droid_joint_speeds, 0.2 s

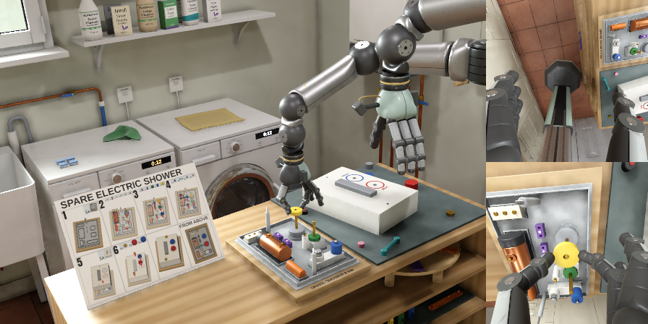R joints 89 56 -109 78 -70 4 -82, 550 -444 126, -1 1 -100, -97 -25 1, 33, tips 0 -27 145, 23 78 144, 0 24 147, -23 78 145. L joints 138 3 -116 95 -63 46 -89, 484 -28 438, 0 0 -100, 0 -100 0, 126, tips 0 76 145, 23 -74 147, 0 -74 147, -23 -74 147. Torso joints 910. Base. Camera 1089 958 903, -24 -89 -38, -95 29 -6

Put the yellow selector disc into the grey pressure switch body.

[-0.02, -0.01, -0.09, 0.08, 0.11, -0.11, 0.09, 0.86, 0.000, 0.000, 0.000, 0.000, 0.000, 0.000, 0.000, 0.000, 0.000, 0.000, 0.000, 0.000, 0.00, 0.00, 0.00, 0.00, 0.00, 0.00, 0.00, 0.00, 0.000, 0.000, 0.000, 0.000, 0.000, 0.000, 0.000, 0.000, 0.000, 0.000, 0.000, 0.000, 0.000, 0.000, 0.000, 0.00]
